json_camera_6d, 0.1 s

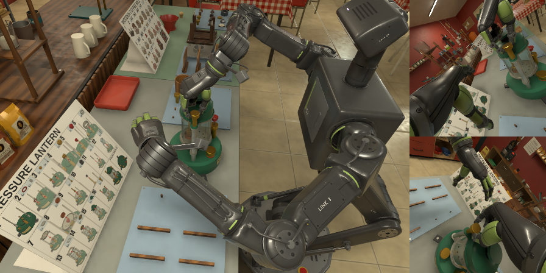R -31 -69 821, -7 70 71, -94 20 -29, 12, tips 10 28 125, 19 63 125, 6 45 69, -10 42 62, -22 41 56. L -136 22 766, -15 39 91, 26 90 -35, 96, tips 15 24 116, 21 -118 117, 4 -118 118, -12 -119 114, -28 -114 95. Base. Camera 808, 5 -71 -71
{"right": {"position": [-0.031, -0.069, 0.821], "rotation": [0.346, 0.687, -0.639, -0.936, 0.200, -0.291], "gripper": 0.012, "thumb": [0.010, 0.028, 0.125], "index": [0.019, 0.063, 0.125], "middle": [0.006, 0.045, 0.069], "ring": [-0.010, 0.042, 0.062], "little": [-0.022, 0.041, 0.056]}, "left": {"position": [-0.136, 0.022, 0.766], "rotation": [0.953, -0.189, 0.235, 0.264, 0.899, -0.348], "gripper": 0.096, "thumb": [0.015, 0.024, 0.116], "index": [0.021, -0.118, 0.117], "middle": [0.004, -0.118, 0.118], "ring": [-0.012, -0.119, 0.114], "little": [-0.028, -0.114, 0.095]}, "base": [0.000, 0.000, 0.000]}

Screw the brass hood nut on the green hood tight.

{"right": {"position": [-0.031, -0.068, 0.822], "rotation": [0.345, 0.687, -0.639, -0.936, 0.200, -0.290], "gripper": 0.000, "thumb": [0.018, 0.034, 0.122], "index": [0.016, 0.058, 0.123], "middle": [0.006, 0.045, 0.069], "ring": [-0.010, 0.042, 0.062], "little": [-0.021, 0.041, 0.055]}, "left": {"position": [-0.136, 0.022, 0.766], "rotation": [0.953, -0.189, 0.235, 0.264, 0.899, -0.349], "gripper": 0.096, "thumb": [0.016, 0.024, 0.116], "index": [0.021, -0.118, 0.116], "middle": [0.004, -0.118, 0.118], "ring": [-0.012, -0.119, 0.114], "little": [-0.028, -0.116, 0.093]}, "base": [0.000, 0.000, 0.000]}
